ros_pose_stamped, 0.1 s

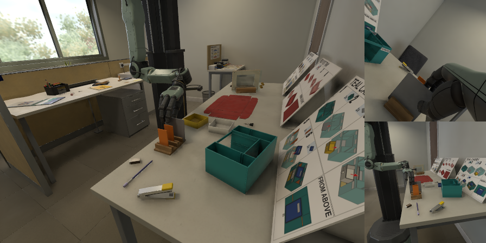R 308 343 865, 46 6 -88, 86 20 47, 32, tips 23 51 148, 27 102 150, 5 101 150, -13 48 80. Base. Camera 820 756 1154, -75 -52 -41, -55 84 -7
pose: {position: {x: 0.3079, y: 0.3427, z: 0.8650}, orientation: {x: 0.608, y: 0.756, z: 0.174, w: 0.167}}
gripper: {position: 0.0318}
thumb: {thumb_x: 0.0228, thumb_y: 0.0505, thumb_z: 0.1475}
index: {index_x: 0.0275, index_y: 0.1015, index_z: 0.1498}
middle: {middle_x: 0.0054, middle_y: 0.1013, middle_z: 0.1495}
ring: {ring_x: -0.0133, ring_y: 0.0484, ring_z: 0.0801}
base: {forward: 0.0000, left: 0.0000, turn_left: 0.000}

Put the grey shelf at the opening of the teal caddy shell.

pose: {position: {x: 0.3079, y: 0.3427, z: 0.8652}, orientation: {x: 0.608, y: 0.756, z: 0.174, w: 0.167}}
gripper: {position: 0.0140}
thumb: {thumb_x: 0.0258, thumb_y: 0.0665, thumb_z: 0.1405}
index: {index_x: 0.0275, index_y: 0.0926, index_z: 0.1497}
middle: {middle_x: 0.0054, middle_y: 0.0923, middle_z: 0.1495}
ring: {ring_x: -0.0138, ring_y: 0.0480, ring_z: 0.0798}
